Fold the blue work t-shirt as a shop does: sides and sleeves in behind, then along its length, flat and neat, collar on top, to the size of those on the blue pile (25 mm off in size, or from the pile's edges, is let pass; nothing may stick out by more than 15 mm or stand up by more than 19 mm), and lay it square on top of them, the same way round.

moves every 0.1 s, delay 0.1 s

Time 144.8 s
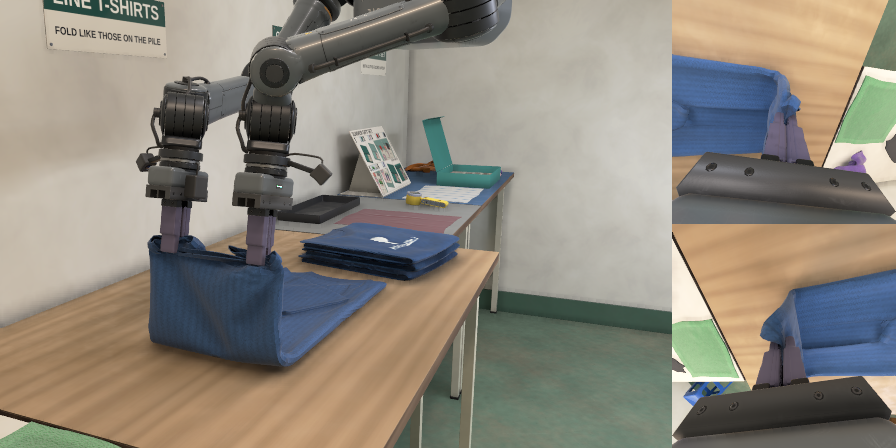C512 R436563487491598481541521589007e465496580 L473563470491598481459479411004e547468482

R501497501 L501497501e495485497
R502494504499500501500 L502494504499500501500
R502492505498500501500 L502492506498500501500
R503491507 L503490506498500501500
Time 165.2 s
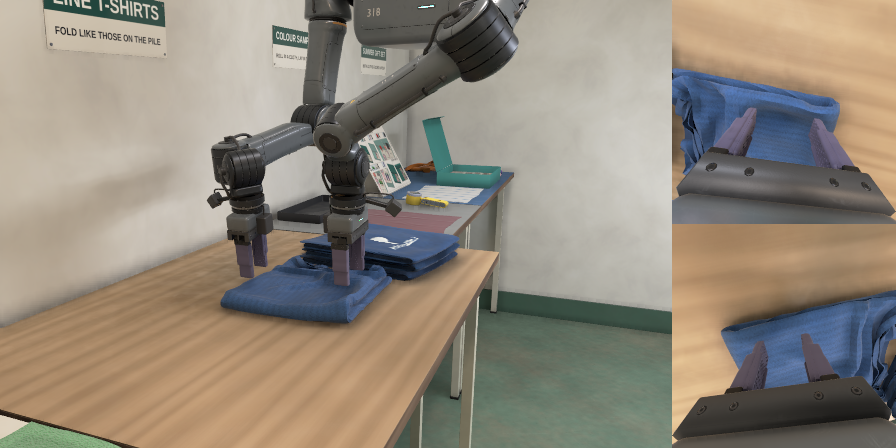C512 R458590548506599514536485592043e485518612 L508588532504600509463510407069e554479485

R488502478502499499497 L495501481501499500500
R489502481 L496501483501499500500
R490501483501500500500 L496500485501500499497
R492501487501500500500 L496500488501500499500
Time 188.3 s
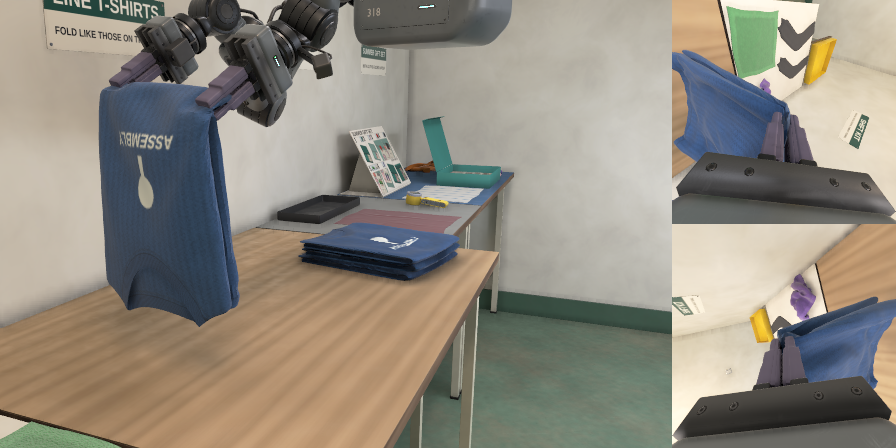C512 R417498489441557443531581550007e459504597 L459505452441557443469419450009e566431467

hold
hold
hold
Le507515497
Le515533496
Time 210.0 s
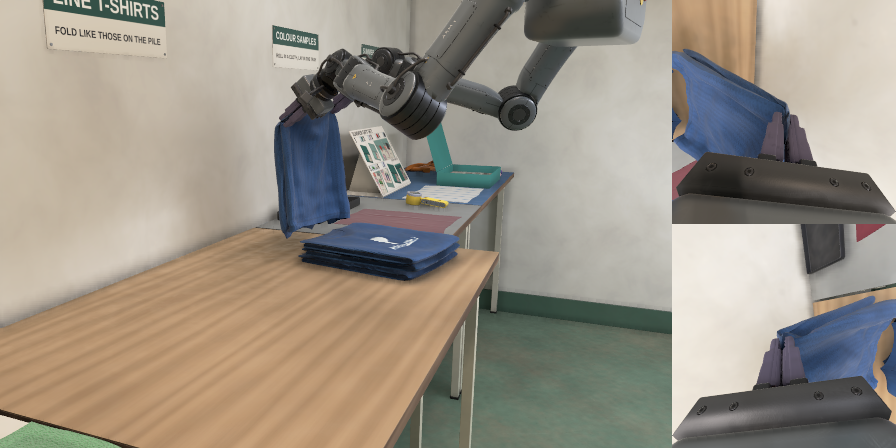C512 R500513680434557549554581478006e618510652 L470519633433557548446418521009e536505522

R519510486e518507499 L518510487500501501500
R522510486500501501500e518507501 L520509487500501501500
R521509486e518505503 L520509487500501501500
R520509488500501501500e516504503 L519508487500501501500
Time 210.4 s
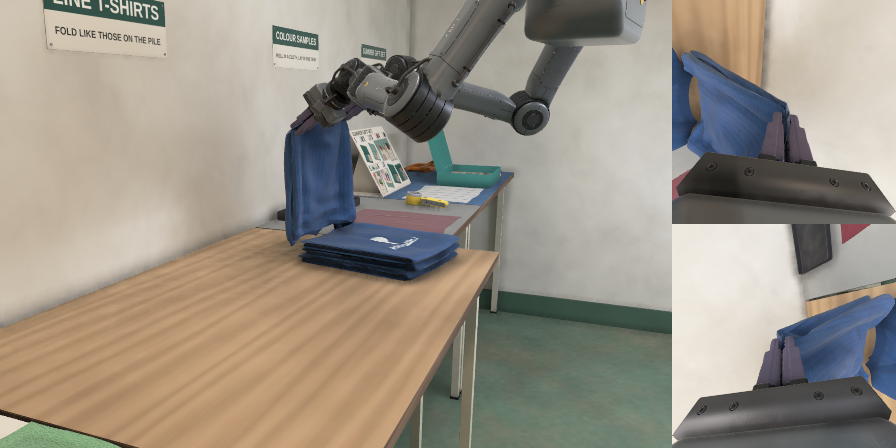C512 R509517674433556549552582478006e627513652 L479523627433556549448418522009e537506513

R519508488e515504502 L519508488
R519509488501501501500 L518508488500501501500
R519508488 L517507489
R518509489 L516507489
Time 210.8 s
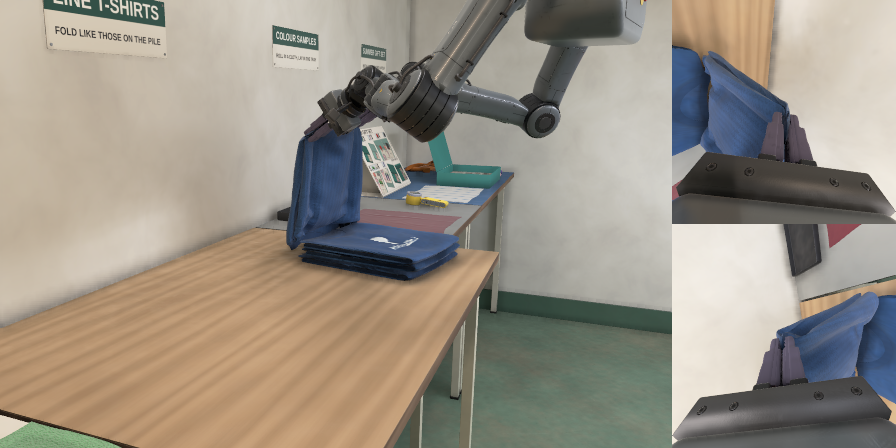C512 R517521669433554550551583478006e633514653 L487527622433555550449417522009e538505506

R516508490500501501500 L516508490500500501500
R516509491 L515508491500501501500
R515508491 L514508492499501501500
R513509492499501500500 L512508493
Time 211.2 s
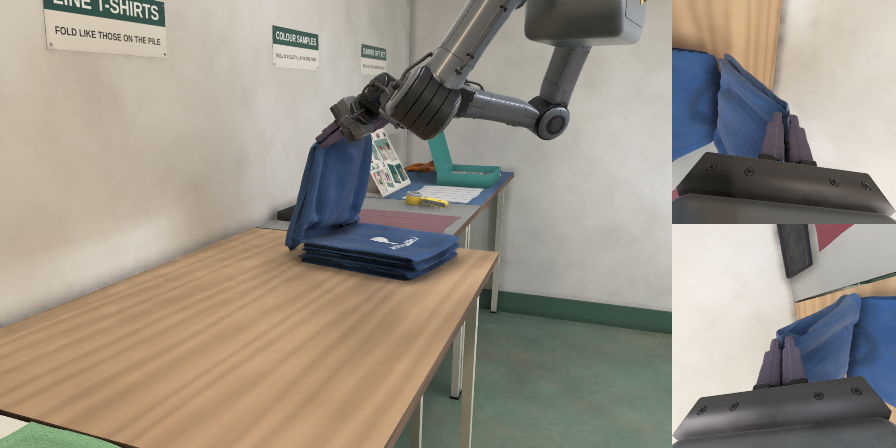C512 R525525664433554551550584477006e639515652 L494530618433554551450417523009e538504502

R511508493 L510508494
R510508494 L509507494
R509507495 L509507494500501500500
R507506496500501500500 L507506496
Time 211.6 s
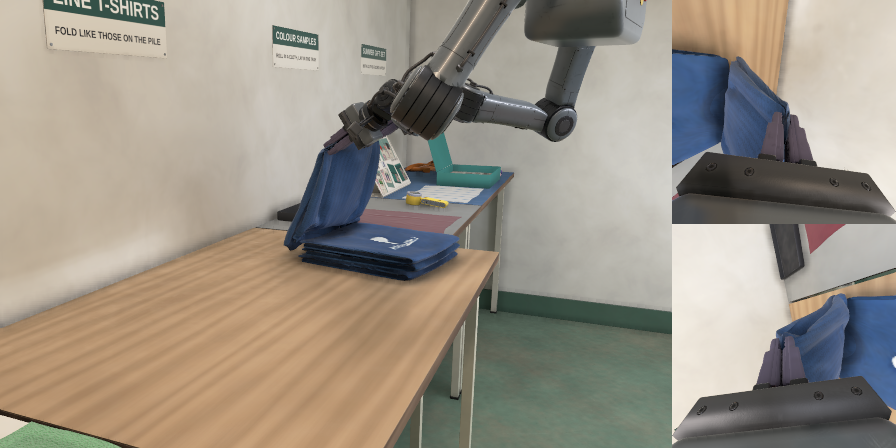C512 R529528662433554551550584476006e643516651 L498533615433554551450416523009e539504500

R506505496 L505505497
L503502498
hold
hold
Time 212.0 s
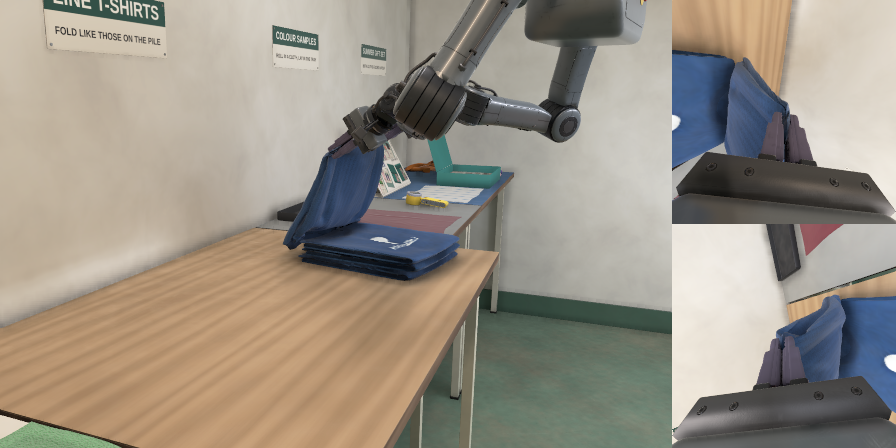C512 R531530661433554551550584476006e644517650 L500535614433554551450416523009e539504499

hold
hold
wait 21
R502503498 L502503499
R505505497 L504505498
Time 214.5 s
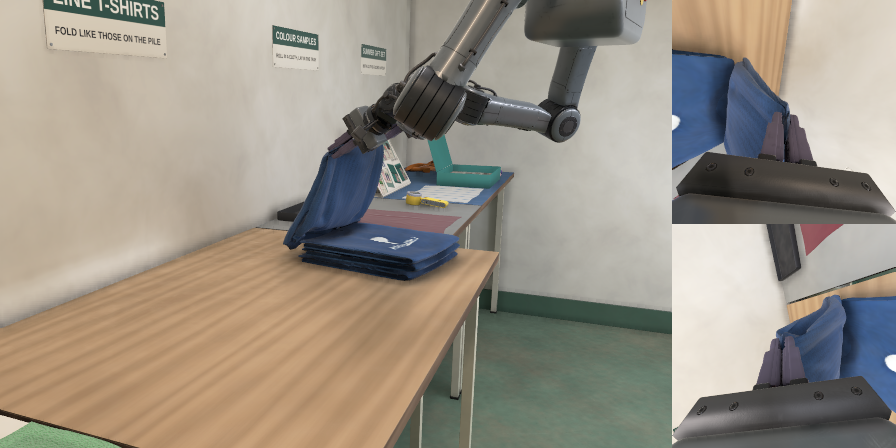C512 R531530660433554551549584476006e644517650 L500535614433554551450416523009e539504499

R507507496 L506506496500501501500
R507507496 L507507496
R508509495500501501500 L508509495
R509510494 L508510495
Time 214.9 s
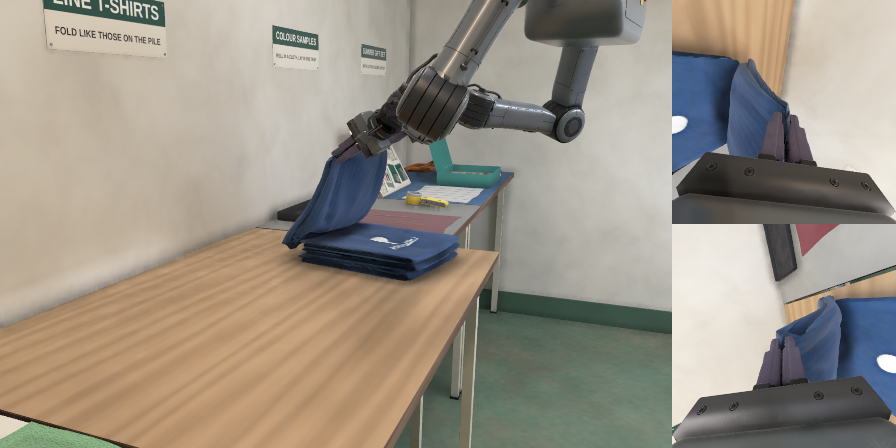C512 R534533659433554552549584476006e648517649 L503538612433553552451416524009e541504498

R510511493 L509510494499500501500
R511512494 L509511494499501501500
R512513494 L510512494
R512514493499501501500 L511513494
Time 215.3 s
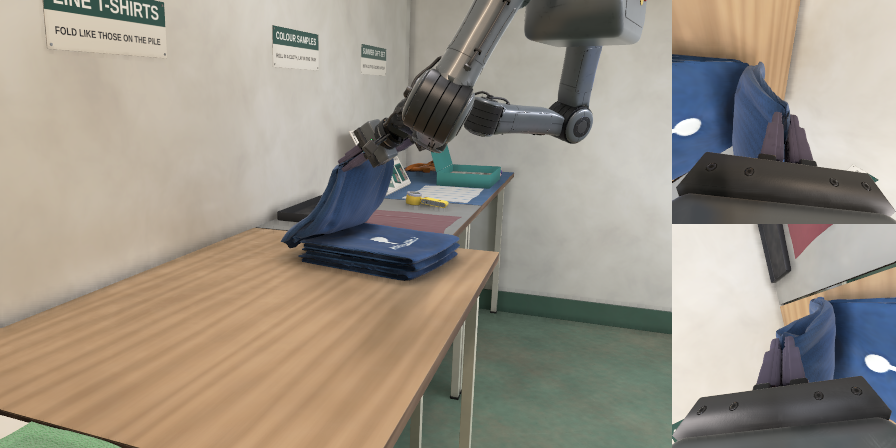C512 R539539656433553552549584476006e653518648 L507543610433553552452416524009e543505496

R512516492 L512514493
R512517492 L512515493500501501500
R513517492 L512517493
R514518492500501501500 L511517492
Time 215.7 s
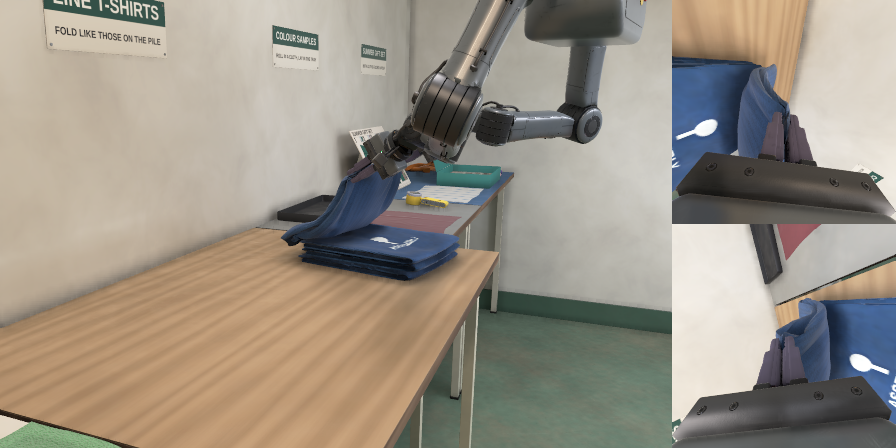C512 R545546652433553552548584475006e658518647 L512550607433553552453415525009e547506494

R514518492 L513517493499501501500
R513519491 L513517493
R513520492499501501500 L512518493
R513520492 L512519492499501501500
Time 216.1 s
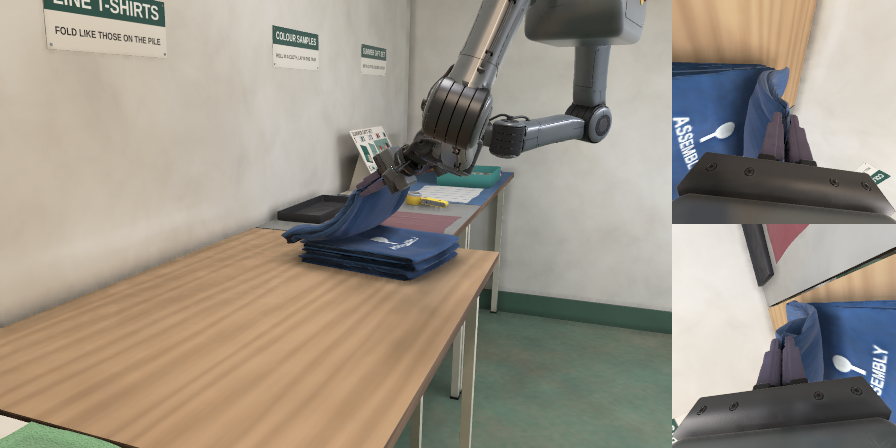C512 R551555649433553553546585474006e663517645 L518558603433553553454415526009e551508493

R513521492500500501500 L511519492
R512521492500501501500 L511519493499501502500
R512521493499501501500 L512519493
R512520493 L512519493499501501500
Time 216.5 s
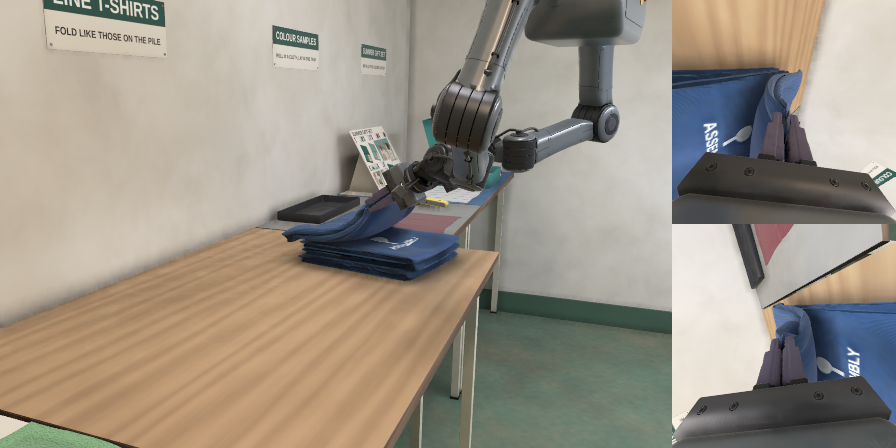C512 R555563645433552553545585473006e666517643 L522566601433552553456415527009e553509493

R513520493499501501500e505499498 L511519493
R512520492499501502500 L511517493499501501500
R511519493 L511517493499501502500
R512519493499500501500 L512517493e506504503
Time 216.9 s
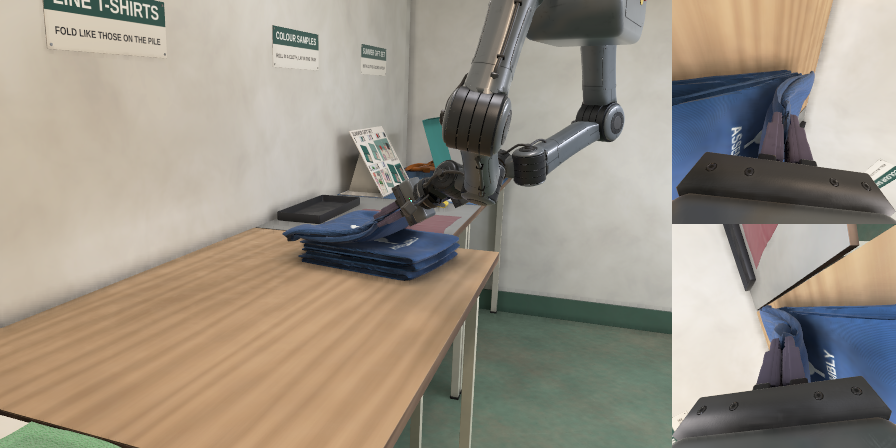C512 R561572642432551553542586472006e669517642 L527574597433551553457414529009e557510493

R512517493 L511515493500500501500e506503503
R510515493499500501500 L510513494499500502500
R510514493 L510512493
R511513494500500501500 L511511494
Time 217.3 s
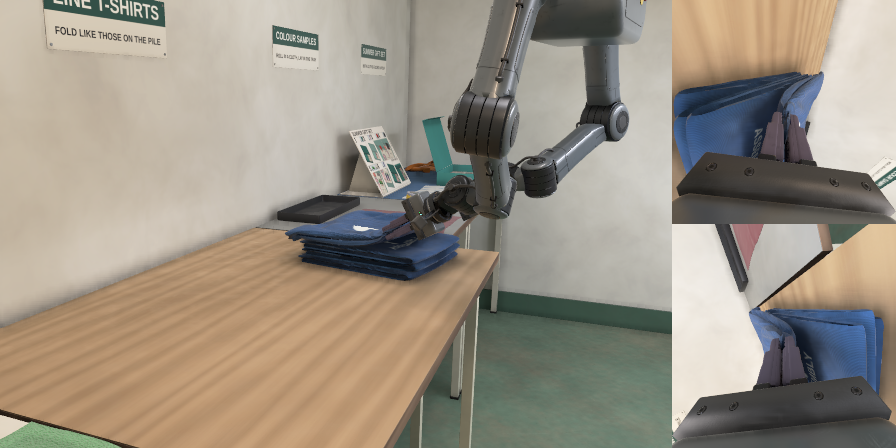C512 R566580639432551553541586471006e671517639 L532581594431550553460413529009e562512494

R510511494 L511509494
R510509494499501501500 L510507494499501501500
R510507494 L509506494
R509506494 L509505494
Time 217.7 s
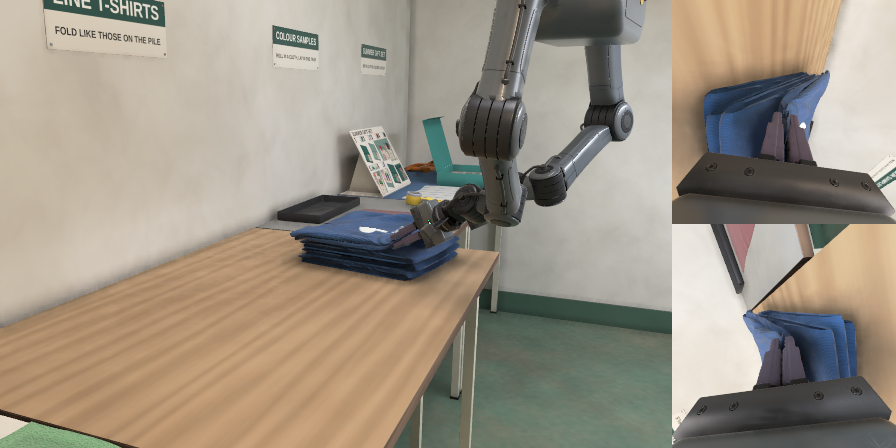C512 R571584636431550553540587470006e673517637 L537584592431550553460413530009e565513494

R508505495 L508504495
R507504496 L506503497
L503502498
R501501499
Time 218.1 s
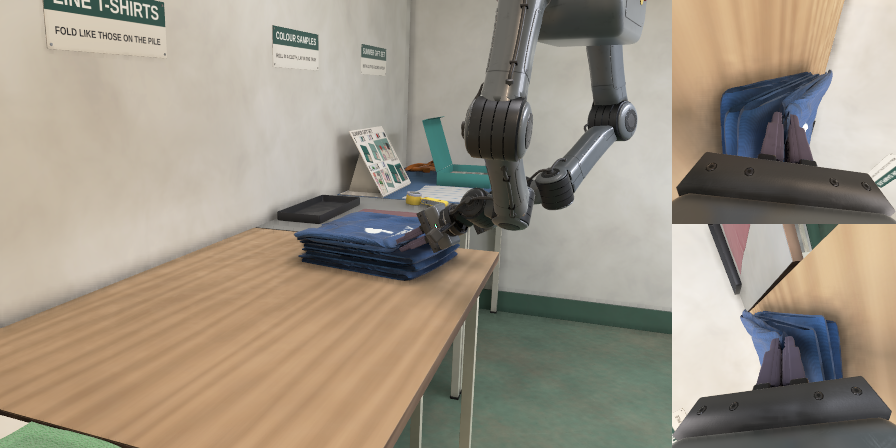C512 R573586635431550553540587470006e674517636 L539585590431550553460413530009e566513494

hold
hold
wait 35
R501500500 L501501500
R503501501 L502501500
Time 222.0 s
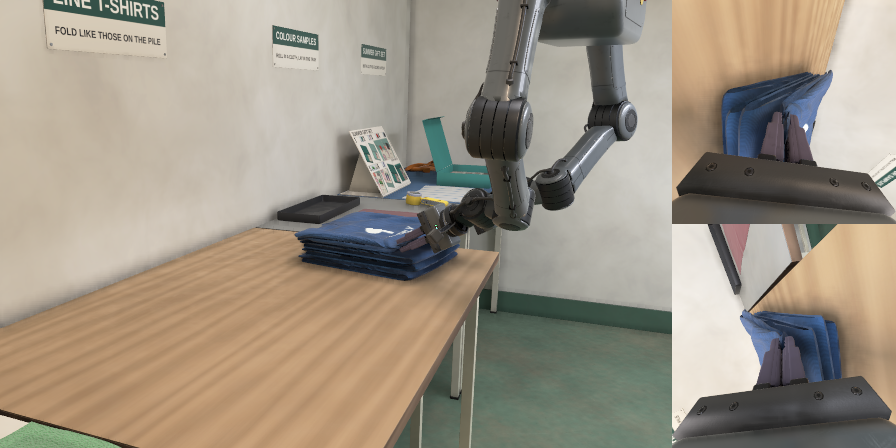C512 R573586635431550553540587470006e674517635 L539586590431550553460413530009e567513494

R504501501500499500500 L504501499500499500500
R505501501 L505501499
R505502501 L505502500
R504502501 L504502500
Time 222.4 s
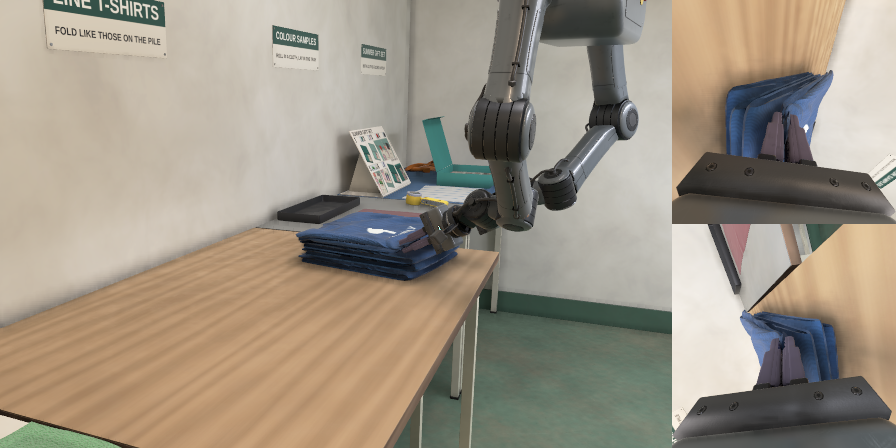C512 R575586635431550552540587470006e675516636 L541586590431550552460413530009e568514494

R504501501 L503501500
R504501501 L503501500
hold
L501500500
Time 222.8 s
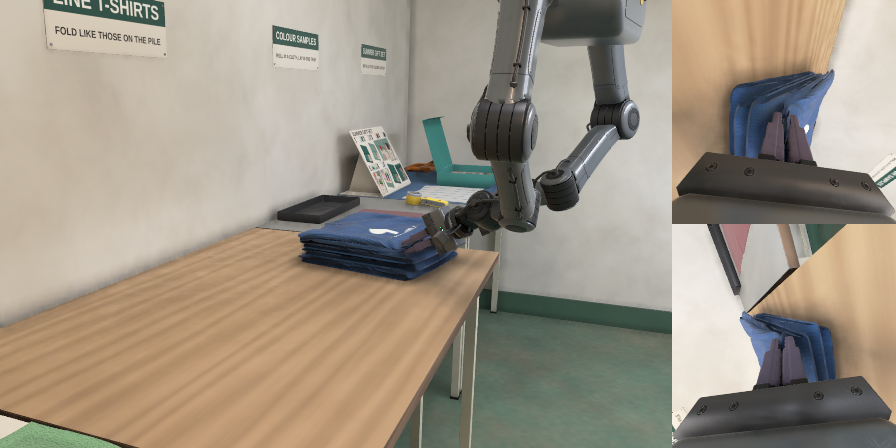C512 R576587636431550552540587470006e676516637 L542587590431550552460413530009e569514494

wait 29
R501500500500500500518 L501500500500500500515
hold
hold
hold
L501503499
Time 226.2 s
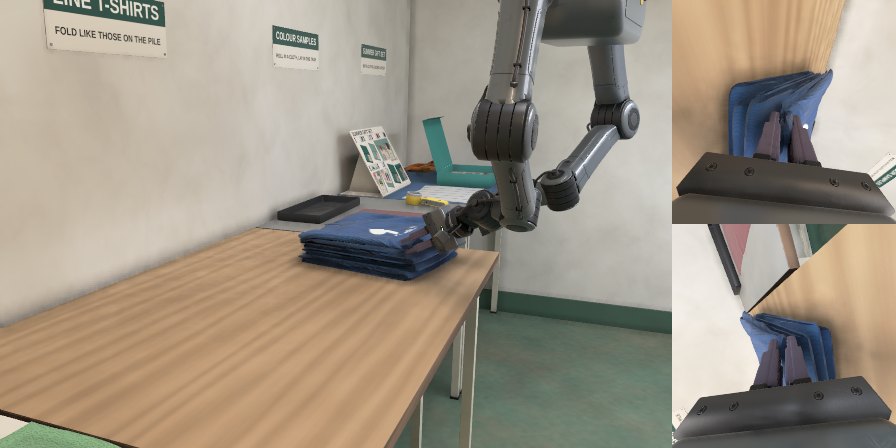C512 R576587636431550552540587470018e676516637 L542586590430549552460413529023e569514494

hold
L501501499
R502501498 L502501498
R504501497 L504501497
R506501496 L506501496
